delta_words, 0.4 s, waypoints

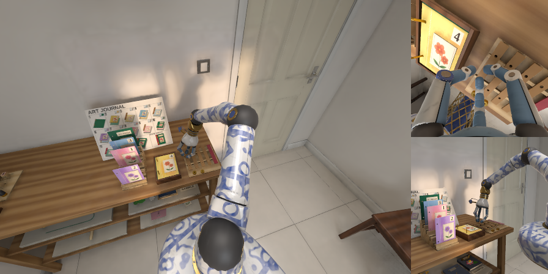R -113 722 600, -30 94 -15, 91 33 26, 17, tips 0 -16 146, 15 8 147, -15 9 147. Base. Camera 1601, 0 70 72, 100 0 0

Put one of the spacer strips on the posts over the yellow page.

R right 21 down 7 near 1 tipaway 9 ccw 1 tipright 17 close 1t500500500i500500500m500500499 B500500500
